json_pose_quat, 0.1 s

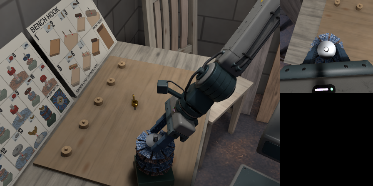R 384 490 161, 45 32 -83, 57 -82 0, 51. Base. Camera 118 955 767, 43 -63 -65, -82 -57 1
{"arm": {"position": [0.384, 0.490, 0.161], "rotation": [0.086, -0.913, -0.289, -0.276], "gripper": 0.051}, "base": [0.000, 0.000, 0.000]}

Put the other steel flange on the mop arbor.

{"arm": {"position": [0.383, 0.490, 0.161], "gripper": 0.041}}
